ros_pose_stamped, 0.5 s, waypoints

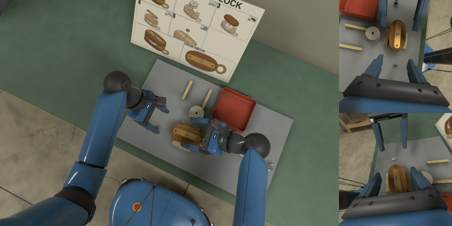R 450 55 104, -8 79 -61, 100 9 0, 80. L 444 164 106, 0 -53 -85, -100 -1 1, 66. Base. Camera 279 55 950, 23 10 -97, 44 -90 1
right_pose: {position: {x: 0.4500, y: 0.0546, z: 0.1043}, orientation: {x: -0.604, y: -0.662, z: -0.298, w: 0.329}}
right_gripper: {position: 0.0800}
left_pose: {position: {x: 0.4439, y: 0.1639, z: 0.1062}, orientation: {x: 0.685, y: -0.673, z: 0.193, w: 0.200}}
left_gripper: {position: 0.0659}
base: {forward: 0.0000, left: 0.0000, turn_left: 0.000}

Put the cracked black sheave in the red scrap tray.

right_pose: {position: {x: 0.4493, y: 0.0542, z: 0.1048}, orientation: {x: -0.605, y: -0.661, z: -0.298, w: 0.328}}
left_pose: {position: {x: 0.4488, y: 0.1592, z: 0.1171}, orientation: {x: 0.638, y: -0.637, z: 0.304, w: 0.307}}
left_gripper: {position: 0.0744}
